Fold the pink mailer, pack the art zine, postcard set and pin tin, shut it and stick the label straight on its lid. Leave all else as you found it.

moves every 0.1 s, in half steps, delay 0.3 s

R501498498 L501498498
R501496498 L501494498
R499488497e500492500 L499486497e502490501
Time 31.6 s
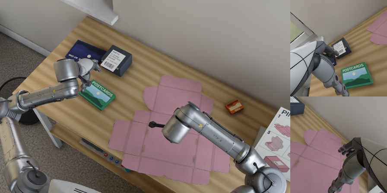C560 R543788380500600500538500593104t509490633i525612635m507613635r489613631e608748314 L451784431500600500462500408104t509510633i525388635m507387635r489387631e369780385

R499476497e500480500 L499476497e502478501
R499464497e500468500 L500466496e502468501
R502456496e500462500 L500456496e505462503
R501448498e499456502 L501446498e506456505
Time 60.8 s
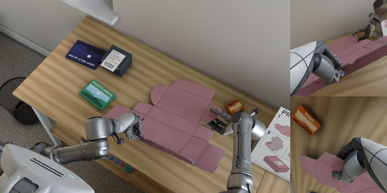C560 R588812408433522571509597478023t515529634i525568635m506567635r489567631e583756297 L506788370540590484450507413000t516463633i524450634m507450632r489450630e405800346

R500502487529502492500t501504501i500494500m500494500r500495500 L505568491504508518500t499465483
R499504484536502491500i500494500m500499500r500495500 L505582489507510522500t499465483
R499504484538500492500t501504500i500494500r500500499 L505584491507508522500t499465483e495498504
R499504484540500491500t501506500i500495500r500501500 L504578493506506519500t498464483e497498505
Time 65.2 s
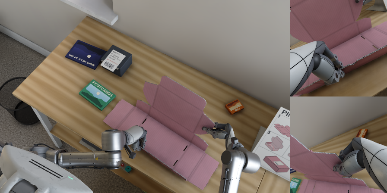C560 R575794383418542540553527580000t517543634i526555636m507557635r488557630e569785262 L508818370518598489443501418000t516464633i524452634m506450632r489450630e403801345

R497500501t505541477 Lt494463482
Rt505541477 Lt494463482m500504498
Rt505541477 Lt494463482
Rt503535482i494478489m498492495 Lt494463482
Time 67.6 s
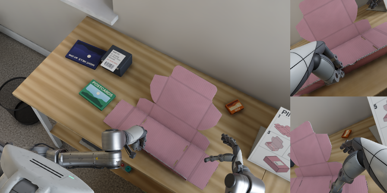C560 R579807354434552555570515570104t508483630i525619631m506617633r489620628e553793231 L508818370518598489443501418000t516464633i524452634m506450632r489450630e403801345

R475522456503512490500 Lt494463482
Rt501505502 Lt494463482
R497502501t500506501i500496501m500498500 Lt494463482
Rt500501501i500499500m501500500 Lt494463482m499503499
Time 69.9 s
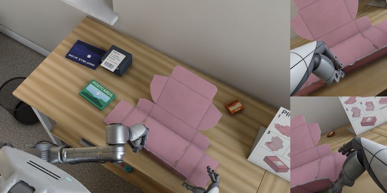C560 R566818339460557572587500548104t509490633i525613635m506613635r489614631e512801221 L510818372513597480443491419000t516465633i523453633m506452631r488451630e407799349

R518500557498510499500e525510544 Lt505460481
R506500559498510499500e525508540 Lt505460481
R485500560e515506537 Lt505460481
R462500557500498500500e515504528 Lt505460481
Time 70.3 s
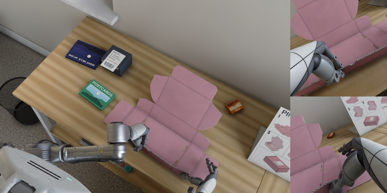C560 R567818350465557574591500542104t509489632i525613635m506613635r489614631e515804230 L510818372512597479443490419000t516465633i523453633m506452631r488452630e408799349

R442498551501490498500t500503501e517502520 Lt505460481
R452498536501488498500e516502513 Lt505460481
R483500516502492501500e513500505 Lt505460481
R526500489501500503500e519494489 Lt505460481
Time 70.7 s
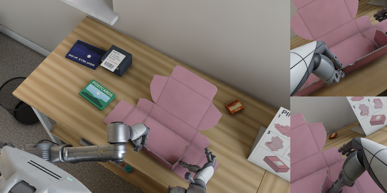C560 R563818362466558574591500542104t509489633i525613635m506613635r489614631e520805236 L510818372512597479443490419000t516465633i523453633m506452631r488452630e408799349

R567500462499508502500t500499499e530490473 Lt505460481
R585502470496498503500e590476470 Lt505460481
R586506508490472506500t500499500 Lt505460481
R571506536489454508500t500499500 Lt505460481
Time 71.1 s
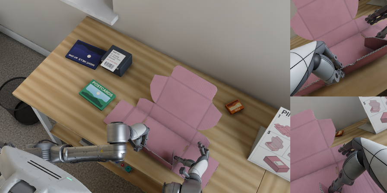C560 R562818363463557573590500544104t509492633i525613635m506613635r489614631e524804234 L510818372512597479443490419000t516465633i523453633m506452631r488452630e408799349

R544502541493450510500 Lt505460481
R515498537496454507500 L496524500t505460481
R491496531501460503500 Lt505460481
R477496515504468502500 Lt505460481
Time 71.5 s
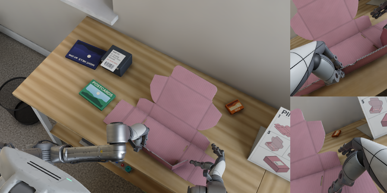C560 R578819366442558557574508566104t509490633i525612635m506613635r489614631e564787235 L510818372512597479443490419000t516465633i523453633m506452631r488452630e408799349

R470494493503474499500 Lt505460481
R463496472503478499500 Lt505460481
R453496456503482499500 Lt505460481
R451500450503486499500 Lt505460481
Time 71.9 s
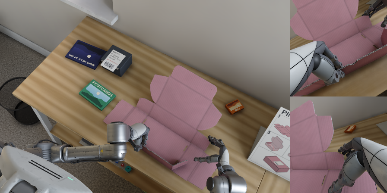C560 R574819368429556542556508583104t509490633i525613635m506613635r489614631e581773240 L510818372512597479443490419000t516465633i523453633m506452631r488452630e408799349

R457498456503488499500i500497501 Lt505460481
R471498469500490500500 Lt505460481
Ri500496501 Lt505460481
Lt505460481
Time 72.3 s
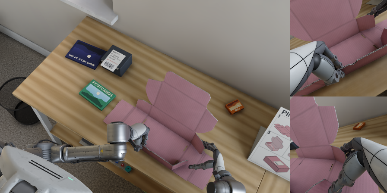C560 R566818359426556537548505588104t509490633i525615634m506613635r489614631e582769232 L510818372512597479443490419000t516465633i523453633m506452631r488452630e408799349

Ri500496501 Lt505460481
Lt505460481
R488500505501506498500 Lt505460481
R472500515505518496500i500497501 Lt505460481
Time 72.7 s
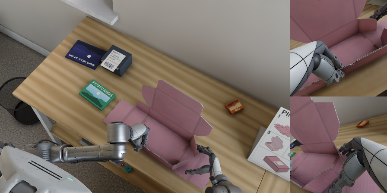C560 R564818356425556534545505589104t509490633i525613634m506613635r489614631e582768231 L510818372512597479443490419000t516465633i523453633m506452631r488452630e408799349

R458498526506524496500 Lt505460481
R452496532506522496500 Lt505460481
R452498532504516497500i500498500 Lt505460481
R455500531i500497501 Lt505460481
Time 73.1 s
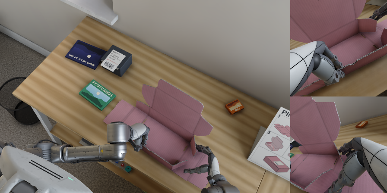C560 R561818358429557541552503585104t509490633i524611635m506613635r489614631e572779229 L510818372512597479443490419000t516465633i523453633m506452631r488452630e408799349

R452500532i501496501 Lt505460481
R448500532i501496501 Lt505460481
R451498526t500499500i501496501 Lt505460481
R458498521i500500501 Lt505460481
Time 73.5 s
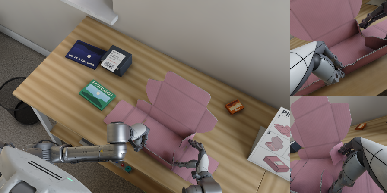C560 R552818365434557549560500580104t509490633i524610635m506613635r489614631e558790233 L510818372512597479443490419000t516466633i523453633m506452631r488452630e408799349

R470500514i500505499 Lt505460481
R485500508t500499499i500506498 Lt505460481
R498500508t500498499 Lt505460481
R505500516 Lt505460481
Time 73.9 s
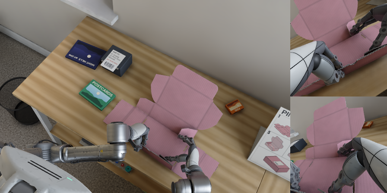C560 R543818370434557549560500580103t509491633i525607636m506613635r489613631e551795238 L510818372512597479443490419000t516465633i523453633m506452631r488452630e408799349

R507500517t500499499i500501500 Lt505460481
R506500510 Lt505460481
R522500487t500502500r499501500 Lt505460481
R556500457t499505502i499498500m500498500 Lt505460481
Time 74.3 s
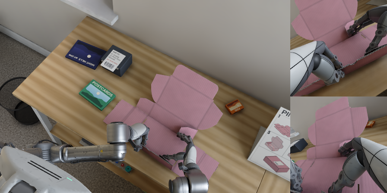C560 R543818373434557549560500580104t509490632i525612634m506613635r489613632e552796240 L510818372512597479443490419000t516465633i523453633m506452631r488452630e408799349

R586498429t499514503i499492502m500495501 Lt505460481
R600496414503502499500t500525504i499486504m500492501 Lt505460481
R607486404507508499500t499494499i500503500m500502500 Lt505460481
R614470392514518498500r501500500 Lt505460481
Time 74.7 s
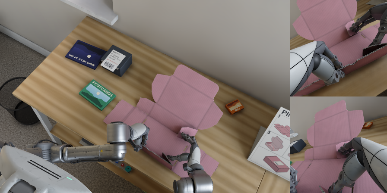C560 R551818367434557549560500580101t509494633i525611635m506611635r488613632e561789232 L510818372512597479443490419000t516465633i523453633m506452631r488452630e408799349

R607460393518522496500 Lt505460481
R592460403519524494500 Lt505460481
R562470435515518497500 Lt505460481
R528486472 Lt505460481
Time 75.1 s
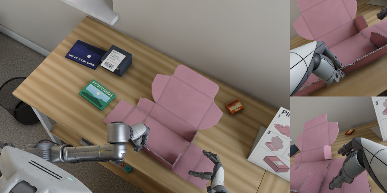C560 R575813345440554559567493574102t509493634i524611635m506612636r489613632e569771210 L510818372512597479443490419000t516465633i523453633m506452631r488452630e408799349

R506498496502502501500 Lt505460481
Lt505460481
Lt505460481
Lt505460481
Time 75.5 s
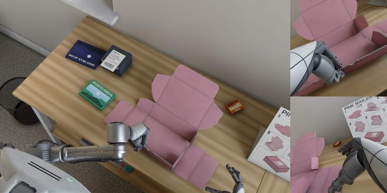C560 R587808334447550569574486566104t509490633i524612635m506612635r489613632e569765202 L510818372512597479443490419000t516465633i523453633m506452631r488452630e408799349

Lt505460481
Lt505460481
R496500503 Lt505460481
Lt505460481
R499500502 Lt505460481
Lt505460481
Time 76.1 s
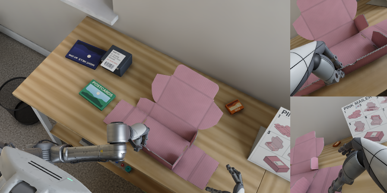C560 R587808334447549569574486566104t509490633i524612635m506612635r489613632e569766202 L510818372512597479443490419000t516465633i523453633m506452631r488452630e408799349

R498502499500502500500 L496520500t505460481
R492514489507508499500 L500500504498500504500t505460481
R489528477513516496500 L505476512495500504500t505460481e522488523
R487536469516522495500 L509450518494500504500t505460480i494520488e535482533
R484536469515522497500 L508434515491500504500t505461481r501505497e543478535
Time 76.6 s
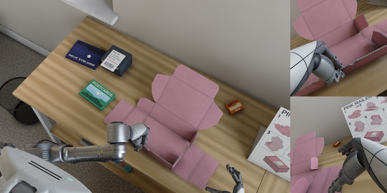C560 R587809334448549570575485565104t509490633i524612635m506612635r489613632e566769201 L510818372511597479443489419000t516465633i523453633m506452631r488452630e409799350

R488534487511514497500 L506444510494500504500t505461481
R496528512505508498500 L504462509496500503500t505461481
R505524547 L504480506t505461481
R508518572 Lt505461481m500507496
